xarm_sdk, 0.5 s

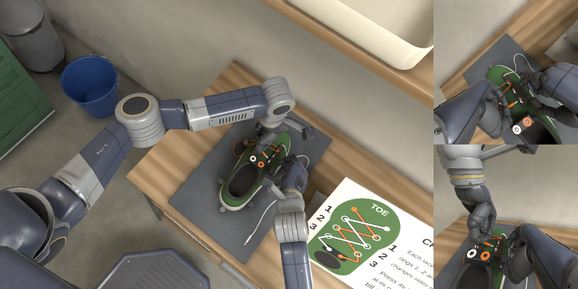R 565 -47 106, 19 55 -81, 98 -15 12, 4, tips 18 33 107, 18 61 108, 7 43 74, -10 40 66, -21 39 59. L 571 11 114, -59 -1 -81, -81 9 59, 0, tips 18 -37 106, 19 -53 108, 7 -45 63, -10 -43 56, -22 -42 51. Base. Camera 197 -62 1011, 32 18 -93, 62 -78 6
right.set_servo_cartesian([564.6, -47.5, 105.7, 171.5, -34.7, 85.9])
right.set_gripper_position(39)
right.move_thumb(17.7, 33.0, 106.8)
right.move_index(18.2, 61.4, 107.8)
right.move_middle(6.6, 43.5, 74.0)
right.move_ring(-10.2, 40.0, 66.0)
right.move_little(-21.2, 39.5, 59.4)
left.set_servo_cartesian([571.4, 10.7, 113.7, 144.1, -3.4, -93.6])
left.set_gripper_position(0)
left.move_thumb(17.8, -36.9, 106.3)
left.move_index(19.3, -52.7, 108.2)
left.move_middle(6.8, -44.9, 63.0)
left.move_ring(-10.1, -42.8, 56.1)
left.move_little(-22.0, -41.5, 51.2)
base.move(0.0, 0.0, 0.0)

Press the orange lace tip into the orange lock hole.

right.set_servo_cartesian([565.0, -44.9, 104.2, 178.8, -34.6, 82.7])
right.set_gripper_position(42)
right.move_thumb(17.8, 33.1, 106.8)
right.move_index(18.2, 61.4, 107.7)
right.move_middle(6.6, 43.5, 73.7)
right.move_ring(-10.3, 40.1, 65.4)
right.move_little(-21.5, 39.5, 58.7)
left.set_servo_cartesian([570.6, 8.0, 112.3, 143.4, -0.2, -96.7])
left.move_thumb(17.7, -41.5, 104.0)
left.move_index(20.0, -48.6, 105.8)
left.move_middle(6.8, -44.9, 63.8)
left.move_ring(-10.6, -42.2, 56.3)
left.move_little(-21.6, -41.6, 51.6)
base.move(0.0, -0.1, 0.0)
